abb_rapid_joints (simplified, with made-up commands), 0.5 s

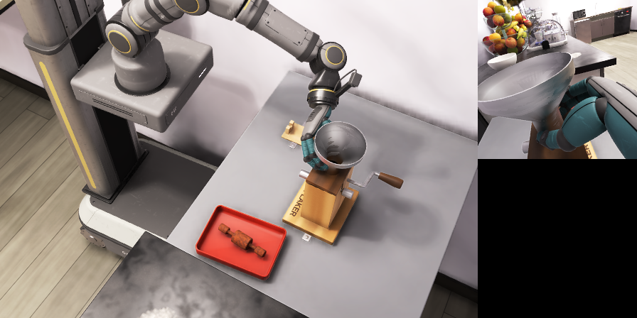R joints 2 40 8 77 104 -70 -1, 630 -149 969, 72 -44 -54, -52 -85 0, 30, tips 13 16 104, 18 59 105, 4 58 105. Torso joints 467. Camera 755 -797 1852, -27 52 -81, 90 44 -1
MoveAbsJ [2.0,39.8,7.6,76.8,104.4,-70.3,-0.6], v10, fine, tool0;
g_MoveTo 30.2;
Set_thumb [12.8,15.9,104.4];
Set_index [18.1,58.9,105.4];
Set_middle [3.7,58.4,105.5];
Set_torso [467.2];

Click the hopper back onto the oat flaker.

MoveAbsJ [0.7,39.8,6.5,79.3,101.7,-69.9,4.6], v20, fine, tool0;
g_MoveTo 15.2;
Set_thumb [13.9,31.0,101.5];
Set_index [17.6,50.3,103.4];
Set_middle [3.8,53.8,104.2];
